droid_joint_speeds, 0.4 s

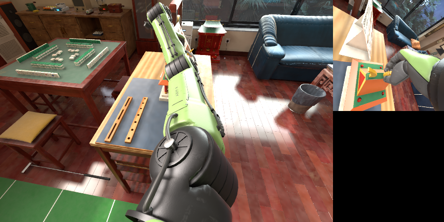R joints 53 71 45 -103 48, 272 -787 257, -16 7 -98, -38 -92 0, 11, tips 15 33 125, 24 59 125, 6 60 125, -10 42 59. Torso joints 683. Base. Head -70 46. Camera 64 -76 602, 24 -65 -72, -94 -34 -1

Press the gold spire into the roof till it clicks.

[-0.01, -0.01, -0.02, 0.00, 0.03, 1.00, 0.000, 0.006, -0.002, 0.000, 0.000, 0.000, 0.000, 0.000, 0.000, 0.000, 0.000, 0.000, 0.000, 0.000, 0.000, 0.000, 0.00, 0.00]
